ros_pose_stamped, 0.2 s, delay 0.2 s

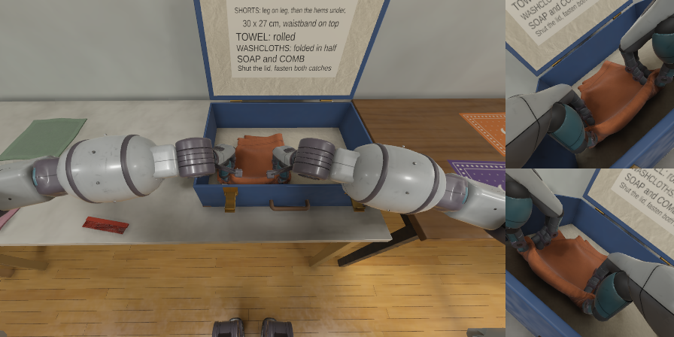R 564 -98 61, -3 0 -100, 98 17 -3, 11, tips 21 42 153, 30 74 155, 6 74 154. L 569 90 65, -1 0 -100, -99 17 1, 14, tips 21 -41 153, 29 -75 154, 6 -75 154. Base. Head 0 54. Camera 193 0 623, 58 0 -81, 0 -100 0
right_pose: {position: {x: 0.5643, y: -0.0975, z: 0.0612}, orientation: {x: -0.643, y: -0.765, z: 0.007, w: 0.012}}
right_gripper: {position: 0.0111}
right_thumb: {thumb_x: 0.0213, thumb_y: 0.0423, thumb_z: 0.1531}
right_index: {index_x: 0.0301, index_y: 0.0736, index_z: 0.1547}
right_middle: {middle_x: 0.0055, middle_y: 0.0740, middle_z: 0.1542}
left_pose: {position: {x: 0.5689, y: 0.0905, z: 0.0649}, orientation: {x: 0.644, y: -0.765, z: -0.005, w: 0.005}}
left_gripper: {position: 0.0139}
left_thumb: {thumb_x: 0.0214, thumb_y: -0.0406, thumb_z: 0.1533}
left_index: {index_x: 0.0293, index_y: -0.0752, index_z: 0.1543}
left_middle: {middle_x: 0.0057, middle_y: -0.0746, middle_z: 0.1543}
base: {forward: 0.0000, left: 0.0000, turn_left: 0.000}
head: {pan: 0.001, tilt: 0.950}

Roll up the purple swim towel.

right_pose: {position: {x: 0.5662, y: -0.0969, z: 0.0604}, orientation: {x: -0.643, y: -0.765, z: 0.022, w: 0.023}}
right_gripper: {position: 0.0217}
right_thumb: {thumb_x: 0.0209, thumb_y: 0.0353, thumb_z: 0.1525}
right_index: {index_x: 0.0299, index_y: 0.0801, index_z: 0.1545}
right_middle: {middle_x: 0.0053, middle_y: 0.0796, middle_z: 0.1540}
left_pose: {position: {x: 0.5700, y: 0.0910, z: 0.0644}, orientation: {x: 0.645, y: -0.764, z: -0.024, w: 0.019}}
left_gripper: {position: 0.0239}
left_thumb: {thumb_x: 0.0213, thumb_y: -0.0345, thumb_z: 0.1530}
left_index: {index_x: 0.0303, index_y: -0.0814, index_z: 0.1543}
left_middle: {middle_x: 0.0057, middle_y: -0.0817, middle_z: 0.1542}
base: {forward: 0.0000, left: 0.0002, turn_left: 0.000}
head: {pan: 0.001, tilt: 0.952}
